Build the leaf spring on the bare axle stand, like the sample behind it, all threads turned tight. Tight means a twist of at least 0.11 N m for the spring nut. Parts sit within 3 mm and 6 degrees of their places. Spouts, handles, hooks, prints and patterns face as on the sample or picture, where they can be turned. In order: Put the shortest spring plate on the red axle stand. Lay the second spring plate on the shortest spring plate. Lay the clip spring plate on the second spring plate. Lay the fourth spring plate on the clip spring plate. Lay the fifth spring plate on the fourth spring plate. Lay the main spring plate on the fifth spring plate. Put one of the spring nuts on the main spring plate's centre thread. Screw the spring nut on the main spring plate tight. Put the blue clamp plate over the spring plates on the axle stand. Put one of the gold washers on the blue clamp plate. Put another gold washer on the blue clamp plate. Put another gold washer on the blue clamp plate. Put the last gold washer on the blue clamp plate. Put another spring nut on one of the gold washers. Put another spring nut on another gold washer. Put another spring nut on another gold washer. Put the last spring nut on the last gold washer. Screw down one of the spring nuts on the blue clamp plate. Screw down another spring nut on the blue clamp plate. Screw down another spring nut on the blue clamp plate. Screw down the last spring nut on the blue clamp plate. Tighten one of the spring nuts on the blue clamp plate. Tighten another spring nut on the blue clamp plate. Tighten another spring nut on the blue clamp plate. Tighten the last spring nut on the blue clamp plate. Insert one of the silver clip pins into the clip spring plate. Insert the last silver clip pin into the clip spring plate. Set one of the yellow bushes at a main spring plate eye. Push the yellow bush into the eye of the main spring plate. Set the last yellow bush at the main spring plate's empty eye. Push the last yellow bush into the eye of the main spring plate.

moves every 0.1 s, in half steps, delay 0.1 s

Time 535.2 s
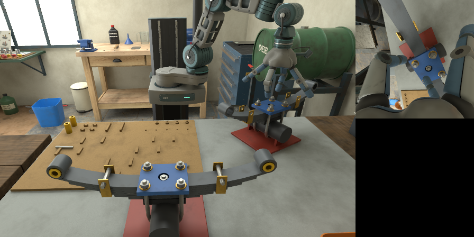C528 R590574448500600500429500430060t500463658i624500638m500543658r376500638e543495501

Rt500512500m500487500
Rt500511500m500487500
Rt500505500m500487500
Rt500503499m500495498
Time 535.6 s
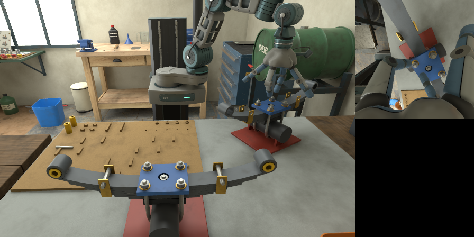C528 R590574448500600500429500430031t500478658i624500638m500528658r376500638e543495501

Rt500513494i498500502m500481491r503500502
Rt500504498i500500499m500493497r501500501
Rt500510495i498500502m500483492r503500503
Rt500512493i495500505m500479488r507500506
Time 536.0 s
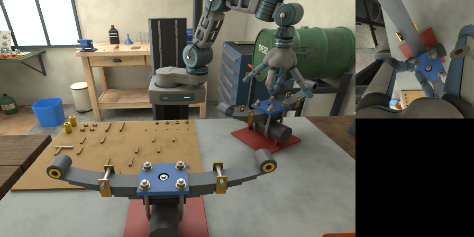C528 R591574448500600500429500430009t500486654i623500639m500514653r377500639e543495501

Ri493500506m500479488r507500506
Rt500494504i501500499m500507505r498500498
Rt500489507i505500496m500515509r494500495
Rt500489506m500515508
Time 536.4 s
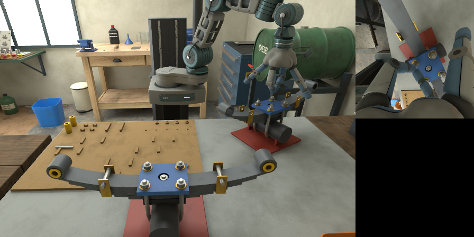C528 R591574448500600500429500430000t500489653i619500642m500507651r381500642e543495501

Rt500494503
hold
hold
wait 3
R499514498
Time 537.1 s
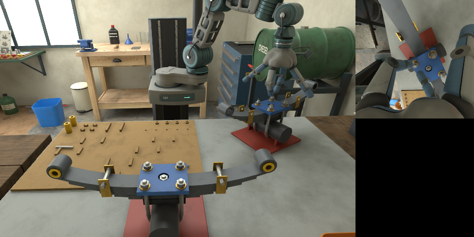C528 R591574448500600500429500430021t500480658i624500638m500520657r376500638e543495501

R497526499
R497528499
R498522501
R500512500
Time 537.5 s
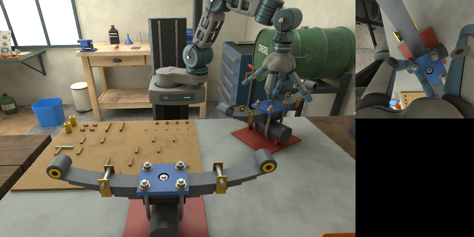C528 R590578448500600501429500430021t500480658i624500638m500520657r376500638e543496500

hold
hold
hold
Rt500505500m500495500
hold
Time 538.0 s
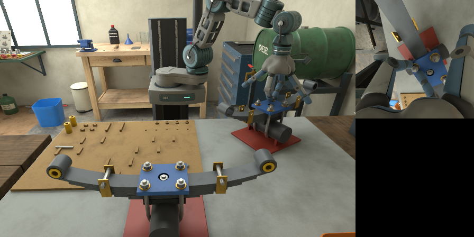C528 R590580448500600500429500430021t500480658i624500638m500520657r376500638e544496500

Rt500506500m500495500
Rt500500499m500495500
Rt500513493i499500501m500482490r502500501
Rt500525483i496500504m500465474r505500504
Rt500534476i493500506m500455459r507500506
Rt500532476i493500506r507500505
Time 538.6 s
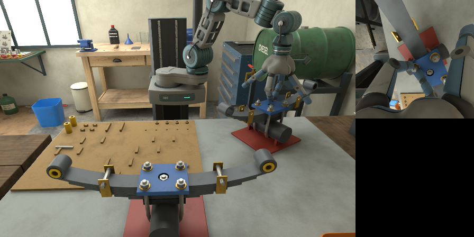C528 R590580448500600500429500430010t500485657i623500639m500514657r378500640e544496500

Rt500527481i493500506m500460464r507500505
Ri493500505m500463466r507500505
R498506501t500526481i493500505r507500505
Ri494500504r507500505
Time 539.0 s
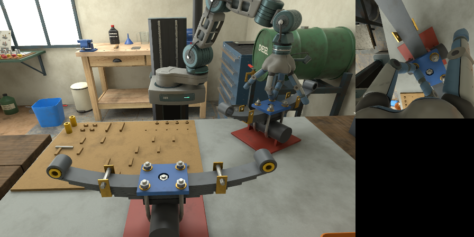C528 R590579448500600500429500430000t500490654i615500646m500509654r386500646e543496500

Ri493500505r507500505
R498504501i493500504r507500504
R498502501i495500503r508500504
R498502501500514500500i499500500r507500504
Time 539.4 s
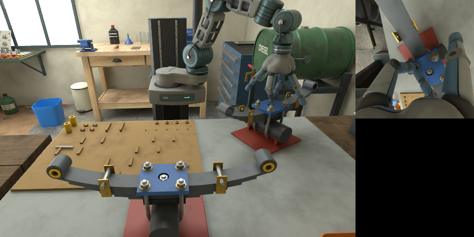C528 R590579448500600500429500430000t500490654i607500651m500509654r394500651e543496500

R498502501500542500500i498500501r507500503
R498502501500564500500i497500502
R498502501501570502500i495500502
R498502501501556502500
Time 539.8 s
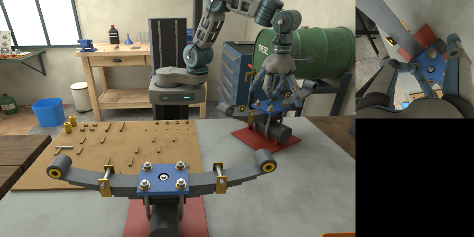C528 R590579448500600500413500451000t500490654i604500653m500509654r402500655e544496501

R498502501500528500500
Ri497500501
hold
hold
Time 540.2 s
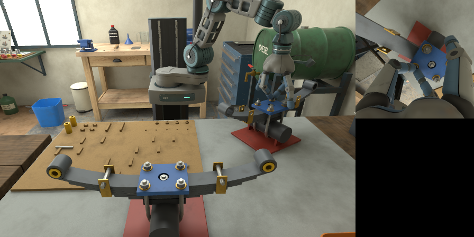C528 R590579448500600500403500474000t500490654i599500655m500509654r403500656e544496501

R498502501500516500500
R498502501500526500500
R500502500501520502500
hold
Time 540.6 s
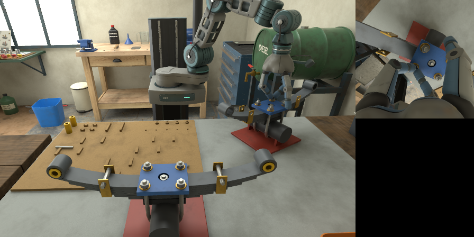C528 R590579448500600500401500485000t500490654i598500655m500509654r403500656e544496502

hold
Rt500525481r499500500
Rt500518488i506500497m500472478r493500497
Rt500503498i518500490m500492495r485500492
Rt500491503i521500487m500509503r480500488
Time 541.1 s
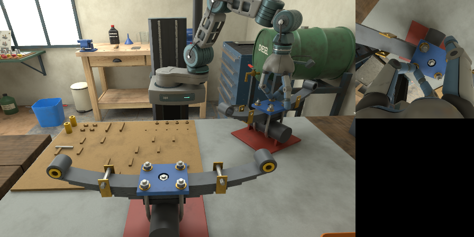C528 R590579448500600500401500486000t500490654i600500654m500509654r400500654e545496501

Rt500489504i520500486m500512504
Rt500487505i510500492m500514505r487500490
Rt500491503i507500494m500512503r491500492
Rt500498501m500504501
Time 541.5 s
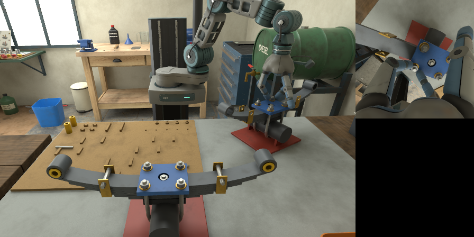C528 R590579448500600500401500487024t500478658i622500640m500521658r380500641e545497501

R498496501t500502499m500499499r496500497
R500488500t500503499m500497499
R500480500
R500476500
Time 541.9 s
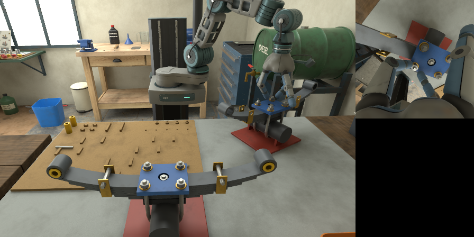C528 R590578448500600500401500487022t500480658i624500638m500521657r376500638e545496501

R499478498
R497486499
hold
R500500500
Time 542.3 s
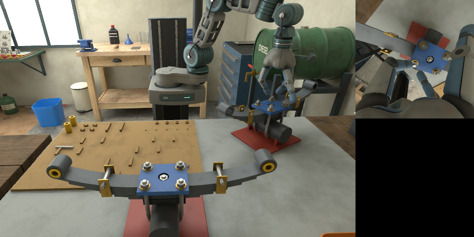C528 R590574448500600500401500487021t500480657i624500638m500520657r376500638e544496502

hold
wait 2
R493498481499488498500
R483500463501472497500
R477500446502444499500
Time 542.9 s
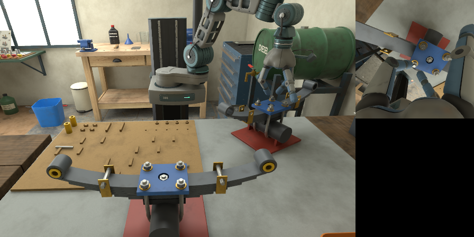C528 R590574447500600500401500483021t500480657i624500638m500520657r376500638e544496501

R475500440500416500500
R475500440500404500500
R474500441500402500500
R476502449499404498500
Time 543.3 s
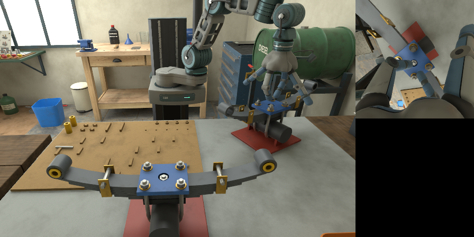C528 R584574433500600501431501428021t500480657i624500638m500520657r376500638e541498489

R482500461499410498500
R491500479500442500500
R497500492
R500500500
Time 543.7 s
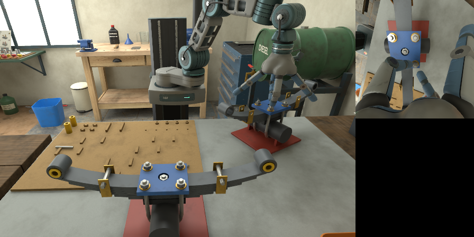C528 R581574426500600501475501403021t500480657i624500638m500520657r376500638e539499484

hold
hold
hold
hold
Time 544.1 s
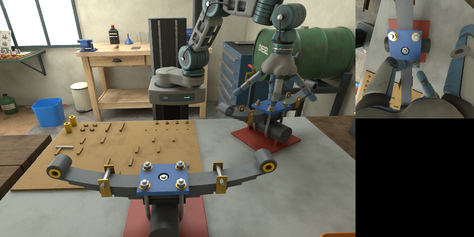C528 R581574426500600501476501403021t500480657i624500638m500520657r376500638e539499484

hold
R500514500
R500526500
R498528501
R500520500
